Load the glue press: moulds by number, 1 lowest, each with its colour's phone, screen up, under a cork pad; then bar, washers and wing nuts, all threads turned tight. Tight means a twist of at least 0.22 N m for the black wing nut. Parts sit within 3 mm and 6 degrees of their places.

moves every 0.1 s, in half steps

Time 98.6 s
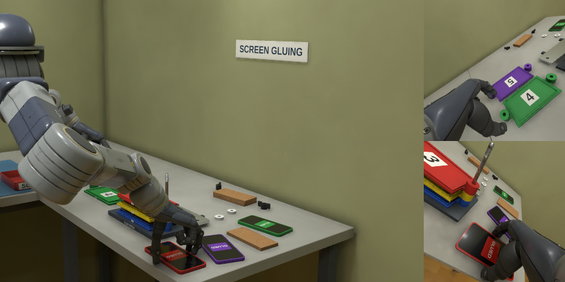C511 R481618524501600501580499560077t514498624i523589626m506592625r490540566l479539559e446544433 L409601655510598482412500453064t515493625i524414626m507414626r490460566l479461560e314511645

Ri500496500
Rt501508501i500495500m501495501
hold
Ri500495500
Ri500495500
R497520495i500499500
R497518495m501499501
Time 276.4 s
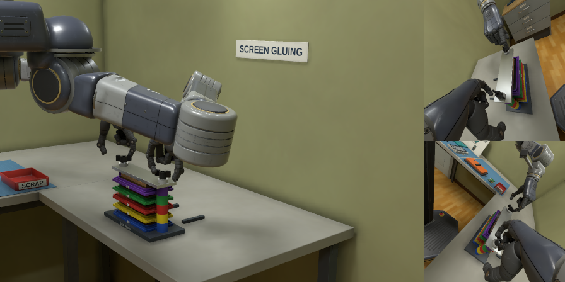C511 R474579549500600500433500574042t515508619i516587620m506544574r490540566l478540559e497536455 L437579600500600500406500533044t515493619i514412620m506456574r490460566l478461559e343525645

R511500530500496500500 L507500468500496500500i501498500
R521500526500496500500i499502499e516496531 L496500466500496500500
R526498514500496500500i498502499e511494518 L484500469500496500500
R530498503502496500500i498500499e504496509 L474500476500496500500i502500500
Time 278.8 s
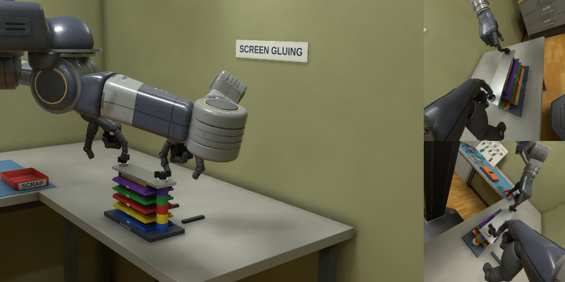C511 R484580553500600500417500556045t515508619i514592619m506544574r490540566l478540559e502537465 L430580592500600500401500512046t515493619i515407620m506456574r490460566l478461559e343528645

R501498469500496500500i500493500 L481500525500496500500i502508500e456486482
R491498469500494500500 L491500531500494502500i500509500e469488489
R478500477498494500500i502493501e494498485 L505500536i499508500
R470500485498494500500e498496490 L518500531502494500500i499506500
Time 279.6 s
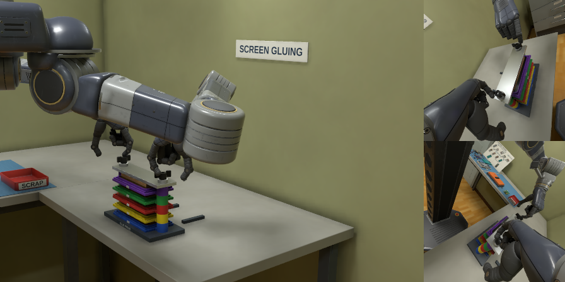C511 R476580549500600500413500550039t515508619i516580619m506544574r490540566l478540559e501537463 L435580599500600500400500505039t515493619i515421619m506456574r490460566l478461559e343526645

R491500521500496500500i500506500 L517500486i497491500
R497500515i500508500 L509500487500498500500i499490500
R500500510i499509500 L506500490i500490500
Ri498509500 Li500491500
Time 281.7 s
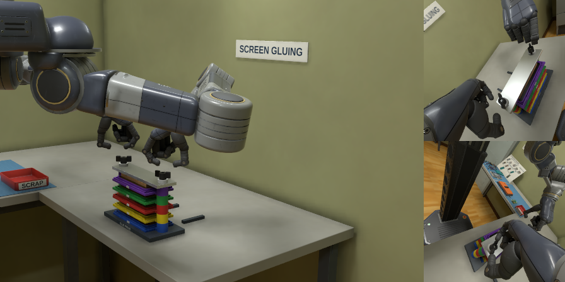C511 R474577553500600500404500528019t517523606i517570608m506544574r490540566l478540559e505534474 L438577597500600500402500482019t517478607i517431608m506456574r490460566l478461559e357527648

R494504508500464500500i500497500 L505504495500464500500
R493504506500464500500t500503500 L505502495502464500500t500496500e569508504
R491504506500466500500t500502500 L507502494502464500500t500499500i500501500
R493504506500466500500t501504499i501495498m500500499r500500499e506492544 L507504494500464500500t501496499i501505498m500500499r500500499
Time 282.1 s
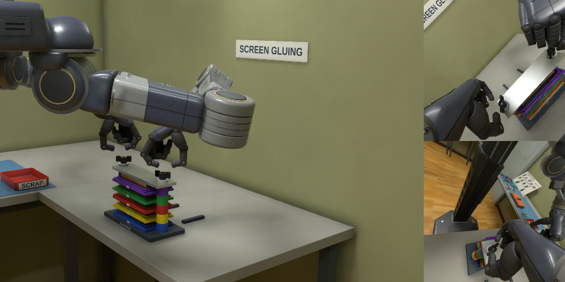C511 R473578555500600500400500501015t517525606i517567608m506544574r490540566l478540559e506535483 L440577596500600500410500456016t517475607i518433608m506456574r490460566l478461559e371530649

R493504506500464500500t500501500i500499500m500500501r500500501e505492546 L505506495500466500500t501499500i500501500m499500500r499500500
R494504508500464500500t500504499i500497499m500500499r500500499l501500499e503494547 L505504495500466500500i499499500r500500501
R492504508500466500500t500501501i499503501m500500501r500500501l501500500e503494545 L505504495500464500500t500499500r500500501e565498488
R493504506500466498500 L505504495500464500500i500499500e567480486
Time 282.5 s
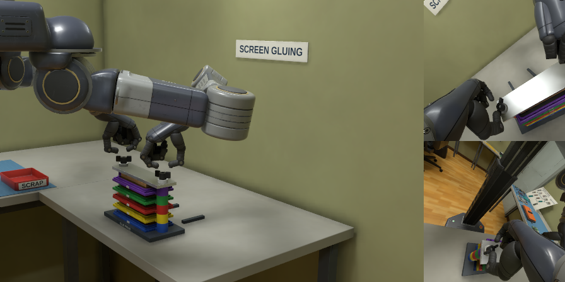C511 R472579556499600500403499478011t517528606i518564607m506544574r490540566l479540559e507533493 L441578596500600500423500436014t517474607i517434608m506456574r490460566l478461559e385532647

R493504506500464498500e500486541 L505504495502466500500m501500500e566472484
R495510503500474500500t500499500e501482529 L503508495502476500500e545476489
R496516501e500486510 L500516498500490500500e517484496
R498520499e500498502 L498520500e501492498
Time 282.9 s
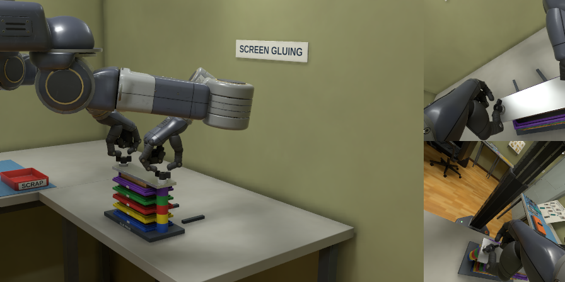C511 R471581558500600500410500457013t517527607i517567608m506544575r490540566l479540559e507530499 L442581595500600500438500422013t517473606i518433608m507456574r490460566l478461559e395527645

R498520499t500502500i500498500e500506498 L498520499t500499500i500502500
R498516499t501505500i501495500 L498516499t500495500i500505500
R500510500 L500510498
R500504500t500503500i500495500 Li500505500
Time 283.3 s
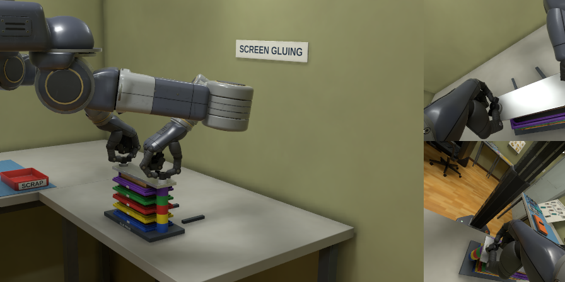C511 R471585558500600500409500458008t518531607i518563608m506544574r490540566l479540559e507531499 L442585595500600500438500422008t517470606i518437608m507456574r490460566l478461559e395527645

Rt499497500i500495500 Lt500503500i501505500
Rt500497500i501495500 L500500500t500503500i501505500
Rt500499499i500499499 Lt501496498i501505497m500500499r500500499
R500500498502516500500t501510496i502492495m500500498r500500498l500500499 L498500499500514500500t501486494i502511492m500500497r500500497l501500498
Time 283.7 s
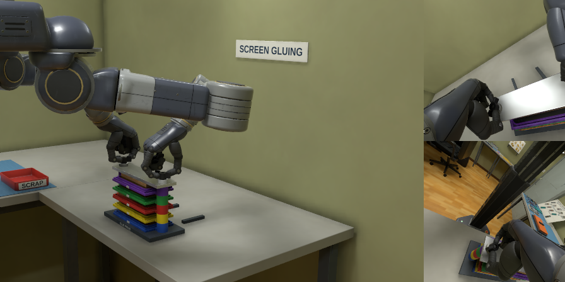C511 R471585558500600500410500457008t517529607i518560608m506543574r490540566l479540559e507531499 L442585595500600500438500422007t517471606i519441608m507456574r490460566l478461559e395528645

R500500500502538500500t502518492i503485490m500500497r500500497l500500497 L498500499500536500500t503479490i504517488
R500500500500562500500t502521489i504481487e500508442 L500500500500562500500t502480489i504518487m500500497r500500497l501500497e413462523
R502500500500584500500m500500497r500500497 L502500500500584500500t501478488i504521486m500500497r500500497
R502500500500594500500t503521489i504479487m500500497r500500497l501501498e490508408 L502500500500596500500m500500497r500500497l500500498e371442512
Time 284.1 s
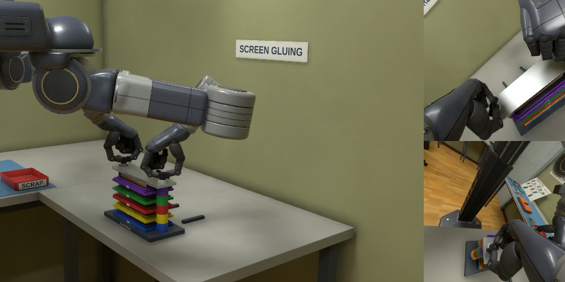C511 R472585558500600500400500500005t516532606i519560607m506543571r490540563l479540556e507533486 L442585595499600500411499454005t519469606i518440608m507456570r490460563l479461556e378521649

R502500500500598500500m500500497l501501498 L502502500500600500500m500500497r500500497l500500498
R500500500500586500500m500500497r500500497l501501498e483500420 L502502500500586500500i504521486m500500497r500500497l500499498
R500502500500570500500t505521488i504479486m500500497l500500498 L502500500500568498500e462452489
R502502500500558500500m500500497r500500497l500500498 L502500500498560499500m500500497r500499497l500499498e474486494
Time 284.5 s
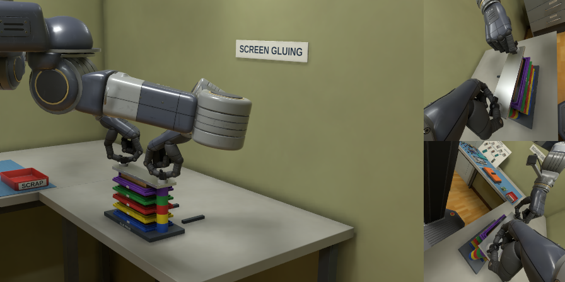C511 R472585557500600500419500559004t514532606i519560608m506544567r490540560l479541554e504533469 L443585595499600501401499516005t520468607i518440608m507456567r490460559l479460554e361507648

R502502501500556500500 L502502500498556499500e480516501
R502502501501556498500t508521487m500500497r500501498l500501498 L502502500500556498500e490534502
R502502501501558498500 L501500498500558500500t498479487i505521485m500499498r500499499l500499498e497556505
R504502501500558500500 L501500496500560500500e499584506
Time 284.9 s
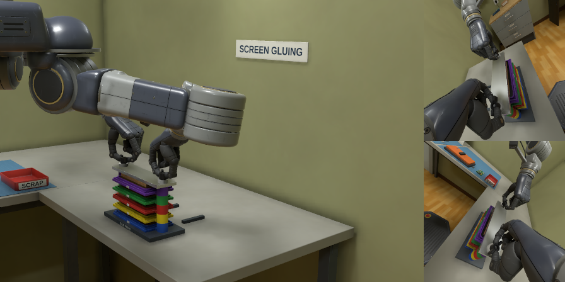C511 R472585557500600500450500587004t512533606i519560608m506544564r490541558l479541552e501529460 L443585595500600501416500554005t522468607i518441608m507456564r490459557l478459552e358513648

R504502499498562500500t510521487m500502499r499501499e491484480 L501500496498564500500e512600505
R501502498498572499500e488532484 L501500494498572500500t496479487r499499499
R503502497500576498500e480588493 L499500494500576500500t496478486i505522484
R503502497500568498500t513522486i504478486r500501499e483594508 L499500494500568500500
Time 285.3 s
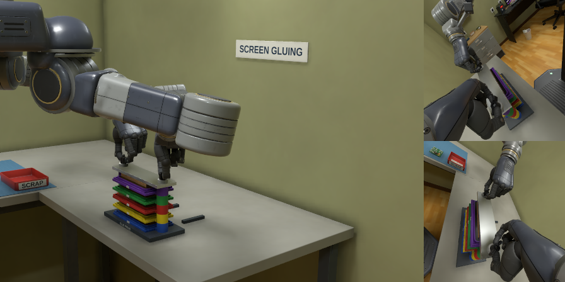C511 R472585557499600500497500600004t510533606i519559608m506545563r490542557l478542551e498536456 L444585595501600500452501588005t523467607i518440608m507455563r490458556l478458551e363529649

R503502497500554498500 L499500494500554502500
R504502499498532499500 L497500497500532502500
R505502497498512499500t514523485i504478485r500501499
Lt493478486i505523484r500499500
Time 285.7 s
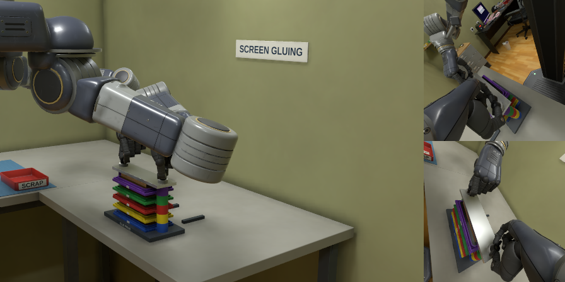C511 R472585557499600501521499598004t509533607i519559609m506546563r490542556l478542551e497544459 L444585595500600499475501597005t524467607i518440609m507455563r490458556l478458551e369531649

hold
Rt515524484
hold
R505502497498496499500t510518490i502483490 L498500499502496501500t496483490i504518489
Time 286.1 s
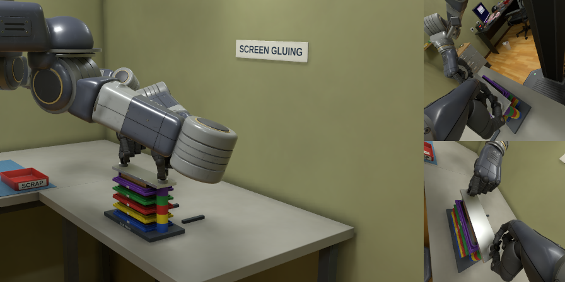C511 R472585557499600501521499598004t510533607i519559609m506546563r490543556l478542551e497544458 L444585595500600499474501597005t524467607i518441609m507455563r490457556l478458551e369531649

R503502497498474499500t504505498i501495498 L498500499502472501500t498495498i501506498
R504500499498456499500t500499500i500501500 L498498499502456500500t500501500i500499500
R502500500500468498500t498497500i499502500 L498496499500468500500t501502500i500497500
R502496500t498496501i499504500 L500494500t501503501i499496500
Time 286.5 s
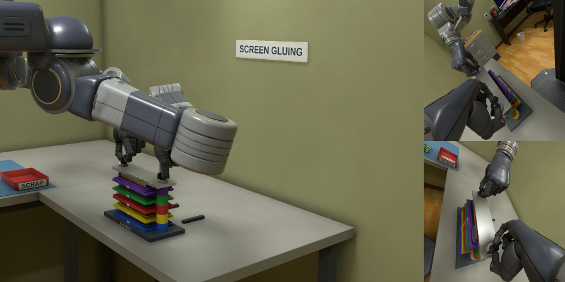C511 R472584557500600500499500600007t510531607i519561609m506546563r490543556l478542551e497540456 L443584595500600500453500588008t524470607i518439609m507455563r490457556l478458551e363530649

R501488498t499496500i499505500m500500501r500500501 L500488500t500504500i499495499m500500501
R500480498t502496500i499507499m500499504r500499502l500499502 L500480498t498504500i499495499m500501503r500501502l500501502
R498468499t504490500i498514498m500499506r500498506l500499503 L498468499t495510499i499489499m500501507r500503504l500501503e504478501
R501460496500498500500t502486506i496520503m500500506r500499504l501497504 L494460501502496500500t494515505i498483505m500501507r500502507l501503504e496472501
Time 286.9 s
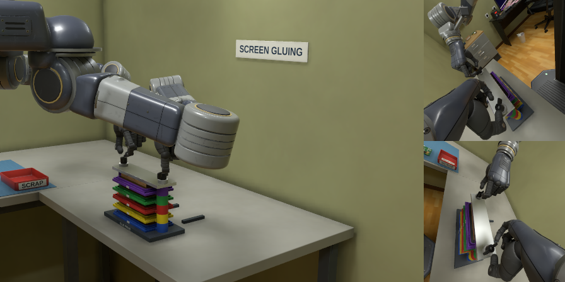C511 R473579557500600500499500600020t512523608i518572608m506544567r490541560l478540553e497537457 L444579595500600500453500588020t521477608i517430608m507456568r490459559l478459553e363527649

R511454487500494500500t503487504i497514504m500500506r500499503l501499505 L484454512500486500500t494513504i498486505m499500506l501501505e473470500
R523452474500492500500i498506504m500499505r500500502e490476474 L471450525500478500500m499500504r500500504
R532450453500490500500m500499504r500500502l500500503 L459448545500472500500t497503500m500500503r500500502l500500503
R540454437500490500500t501499500r500500502 L451452559500468500500m500500502r500500502l500501502
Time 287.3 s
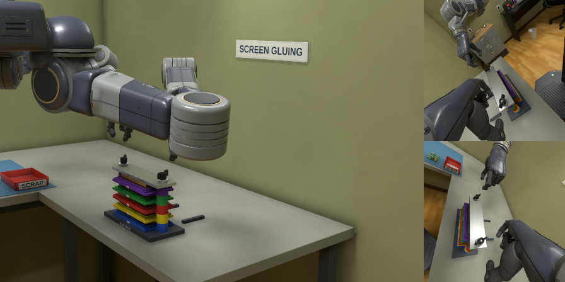C511 R479569550500600500492500600035t514512612i515582613m506544573r490541563l479539558e495532450 L437568602500600500438500578036t516488611i515419613m506457573r490460564l478461558e352520648

R539460433500492500500r500500502l500500502 L449462560500470500500t499500500r500500502l500500502
R535464442498492500500r500500502 L455466552500474500500
R526476461498494500500r500500502 L470478536500482500500
R515486478500496500500 L483488523500490502500l501500501e472488488
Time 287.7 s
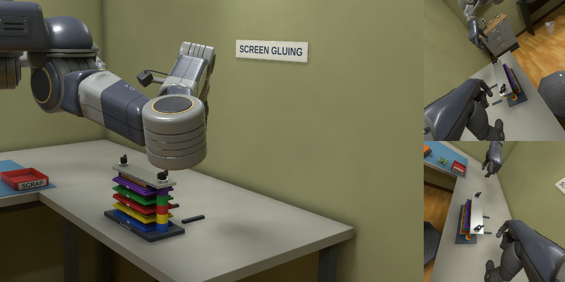C511 R485562539500600500487500599035t515512612i515582613m506544574r490541565l479539560e486533440 L429562612501600500425501567036t515488611i515419613m506456574r490460566l478461559e336519642

R506494490r500499501e494492493 L492494510500496502500
Re500490498 L497498503
R500500498
hold
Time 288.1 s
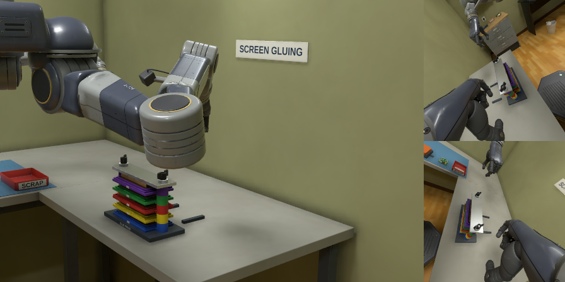C511 R486562538500600500487500599035t515512612i515582613m506544574r490540566l479539560e485532439 L428562613500600500425500566036t515488611i515419613m506456574r490460566l479461560e334517641

hold
hold
hold
hold
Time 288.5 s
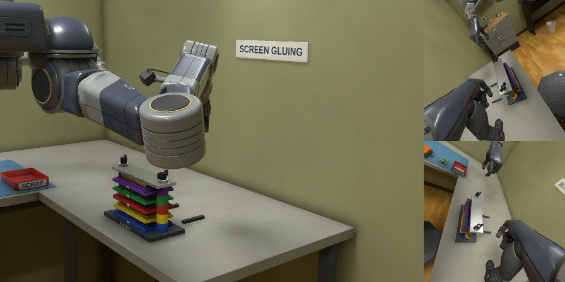C511 R486562538500600500487500599035t515512612i515582613m506544574r490540566l479539560e485532439 L428562613500600500425500566036t515488611i515419613m506456574r490460566l479461560e335517641

hold
hold
hold
hold
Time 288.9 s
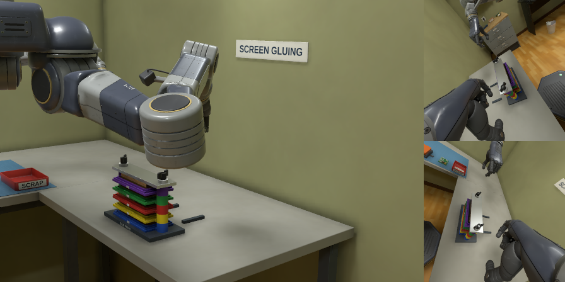C511 R486562538500600500487500599035t515512612i515582613m506544574r490540566l479539560e485532439 L428562613500600500425500566036t515488611i515419613m506456574r490460566l479461560e335517641

done
